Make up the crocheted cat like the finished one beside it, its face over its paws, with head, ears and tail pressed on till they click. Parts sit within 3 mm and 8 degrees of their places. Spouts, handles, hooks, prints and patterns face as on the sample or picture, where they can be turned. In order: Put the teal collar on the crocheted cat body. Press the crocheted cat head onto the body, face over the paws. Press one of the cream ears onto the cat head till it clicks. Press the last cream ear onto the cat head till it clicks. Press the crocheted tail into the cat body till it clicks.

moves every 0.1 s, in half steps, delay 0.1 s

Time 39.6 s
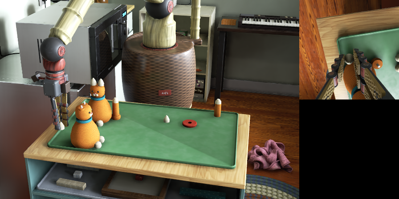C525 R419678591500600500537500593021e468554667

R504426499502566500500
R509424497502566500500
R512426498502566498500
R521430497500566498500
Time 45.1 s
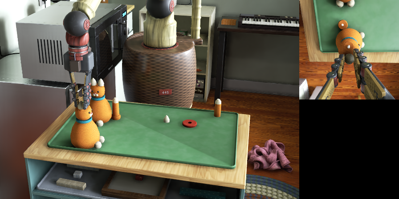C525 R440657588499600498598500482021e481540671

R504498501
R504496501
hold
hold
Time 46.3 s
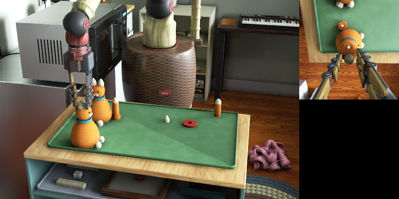C525 R440657588500600499598500482039e482539672

R502502498
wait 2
R504480499
R508458501
R530440513500502500500
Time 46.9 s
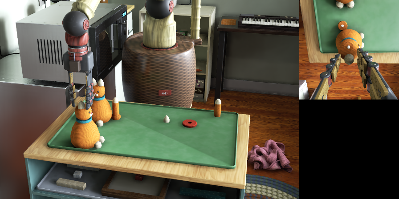C525 R440656588500600500598500482040e482538672

R556446530
R580470544
R591502550
R593528552
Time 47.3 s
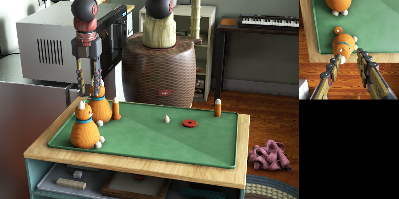C525 R449646594500600499598500481040e488529680

R589536550502502500500
R589540550
R589540550
R589540550
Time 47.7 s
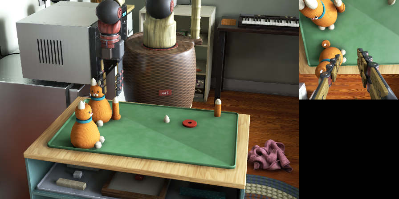C525 R468652604499600500598501481040e497523686

R589538550
R589540550502502498500
R589540550
R589542550
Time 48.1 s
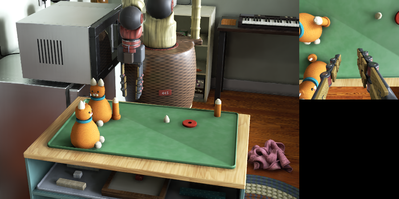C525 R485660615499600500598501480040e504521690

R589542552
R587546549
R585550549500502498500
R578558544
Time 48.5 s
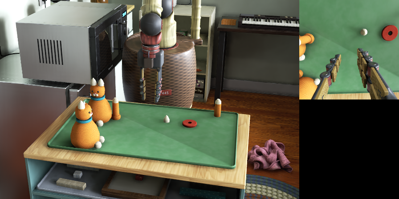C525 R503668626499600500598501480040e512521692

R567564538
R546562526
R526554513
R510532502
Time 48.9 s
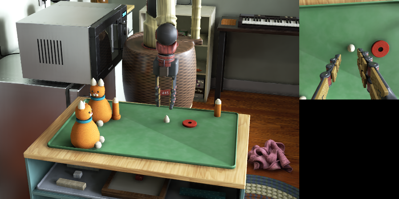C525 R516680634500600500598500479040e518525689

R504514499
hold
R502500500
hold
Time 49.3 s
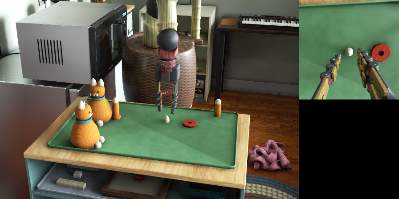C525 R517684634500600500598500479040e518527687

hold
R503502496
hold
hold
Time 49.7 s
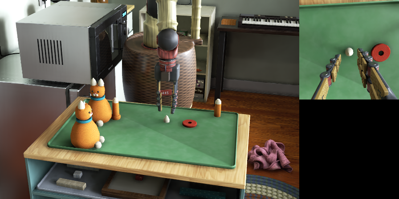C525 R517684634500600500598500479040e518527687

hold
R502530498
R502556498
R502564500
R502546498500502502500
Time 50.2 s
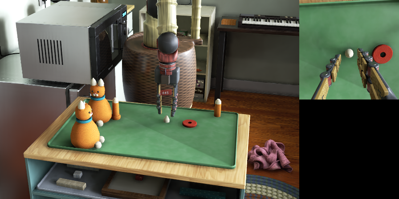C525 R517689634500600500598500479040e518530683

R502522498
R504508501
hold
hold
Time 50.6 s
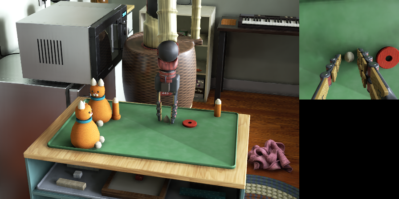C525 R517695634500600500598500478040e519534680

R502502498500500500471
hold
hold
hold
hold
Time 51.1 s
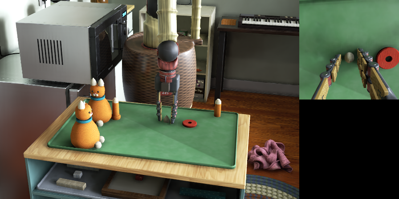C525 R517695634500600500598500478040e519534680

hold
hold
hold
hold
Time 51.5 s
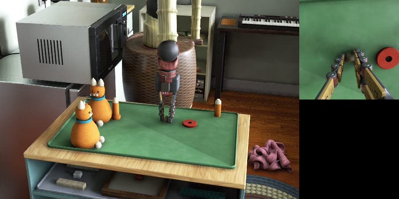C525 R517695634500600500598500478022e519534680

hold
hold
hold
R497480495
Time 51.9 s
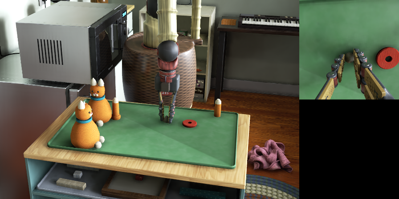C525 R517695634500600500598500478021e519534680

R486458489500498500500
R462440475
R441438466
R424438457
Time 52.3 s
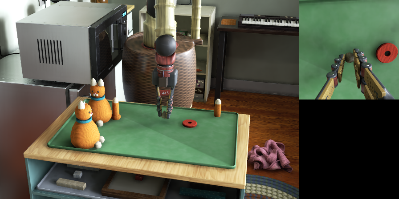C525 R513688632500600499598500479021e516529684

R419442454
R417446453502498502500
R415448451
R415450453
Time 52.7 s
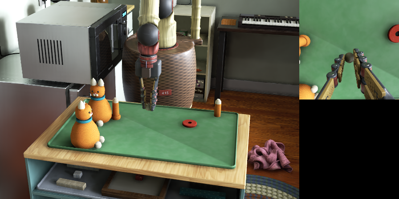C525 R497675624501600500598499479021e508525687

R415450453
R415448451500498502500
R415450453
R415450451
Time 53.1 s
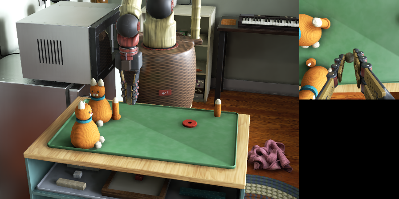C525 R479665614500600500598500480021e500524687

R415450451
R417448453500498502500
R417448453
R417450453
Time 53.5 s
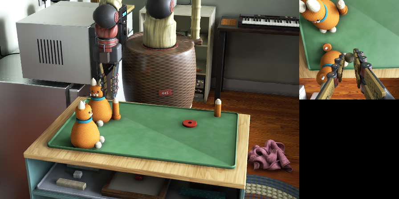C525 R461654605500600501598500481021e493525685

R420454456
R435462463
R454472472500498500500
R478486484
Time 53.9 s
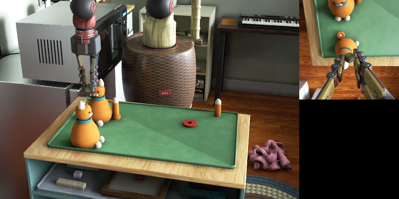C525 R444644597500600500598500481021e486528681

hold
hold
hold
R502502498
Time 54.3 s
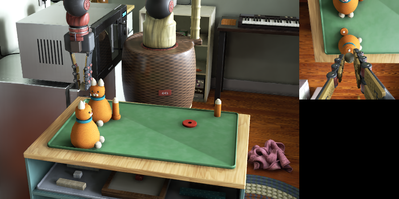C525 R441642595500600500598500482021e485529680

hold
R502512498
R502530500
R504546501
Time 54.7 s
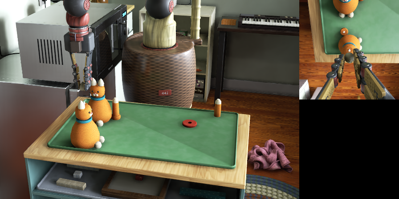C525 R441643595500600500598500482021e485530680

R502554500
R502548498
R502536498
R504522499
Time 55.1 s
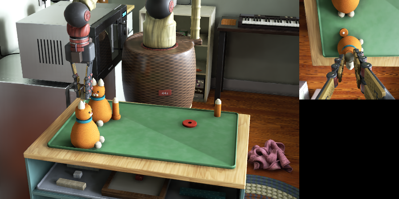C525 R441652595500600501598500482021e483533677

R504516501
R504512499
R502506498
hold
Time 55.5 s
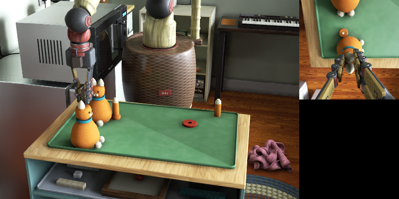C525 R441656595500600500598500483021e483535676

hold
hold
hold
R502508498
R502514498
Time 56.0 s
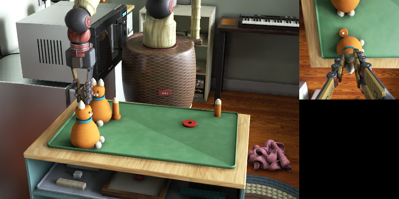C525 R441656595500600500598500482021e483535676

R504516501
R504520501
R504526503
R506532503
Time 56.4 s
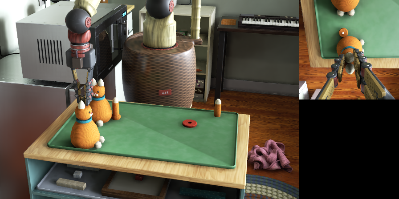C525 R441657595500600500598500483021e483535676

R506538503
R505542505
R505544505
hold
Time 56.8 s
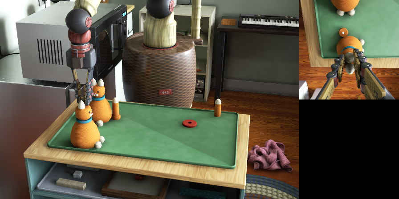C525 R441657595500600499598500483021e482536676

hold
R507550505
R507556507
hold
hold
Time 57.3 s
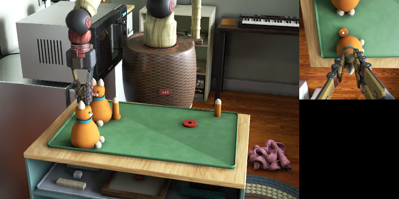C525 R441657595500600499598500483021e482536675

hold
R505538505
R504520501
R502508500
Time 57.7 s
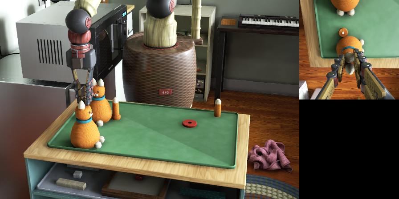C525 R441657595500600499598500483021e482536675

R502500500
R502500500
hold
hold
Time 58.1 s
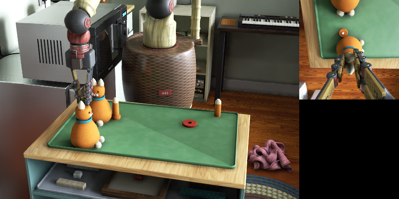C525 R441657595501600501598499483021e482535676

R502504500
R502510498
hold
hold
